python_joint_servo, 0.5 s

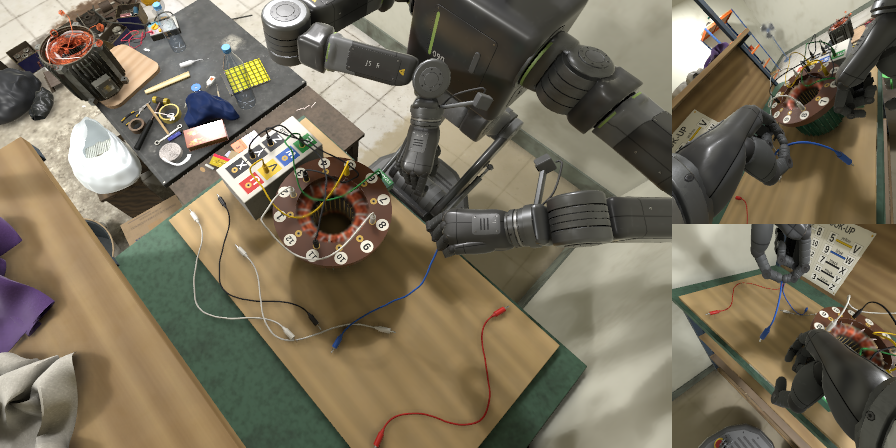R joints 97 6 -90 124 52 -78 110, 302 153 153, -12 32 -94, 94 35 0, 14, tips 17 26 107, 17 68 107, 6 43 74, -10 40 66, -21 39 60. L joints 102 84 -85 122 108 -53 -13, 409 261 221, 14 -17 -98, -64 74 -22, 0, tips 18 -40 107, 19 -51 108, 6 -45 63, -10 -43 56, -22 -41 51. Torso joints 262. Base. Camera 687 294 832, -23 -29 -93, -74 67 -2
right.servo_j([1.690, 0.101, -1.567, 2.167, 0.911, -1.369, 1.912])
right.gripper.move(0.014)
right.move_thumb(0.017, 0.026, 0.107)
right.move_index(0.017, 0.068, 0.107)
right.move_middle(0.006, 0.043, 0.074)
right.move_ring(-0.010, 0.040, 0.066)
right.move_little(-0.021, 0.039, 0.060)
left.servo_j([1.786, 1.469, -1.481, 2.128, 1.893, -0.917, -0.233])
left.gripper.move(0.000)
left.move_thumb(0.018, -0.040, 0.107)
left.move_index(0.019, -0.051, 0.108)
left.move_middle(0.006, -0.045, 0.063)
left.move_ring(-0.010, -0.043, 0.056)
left.move_little(-0.022, -0.041, 0.051)
torso.move(0.262)
base.move(0.000, 0.000, 0.000)

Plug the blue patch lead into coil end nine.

right.gripper.move(0.015)
right.move_ring(-0.010, 0.041, 0.065)
left.servo_j([1.932, 1.555, -1.274, 2.310, 2.093, -1.028, -0.099])
left.move_thumb(0.020, -0.058, 0.095)
left.move_index(0.022, -0.035, 0.096)
left.move_middle(0.006, -0.044, 0.063)
left.move_little(-0.021, -0.041, 0.051)
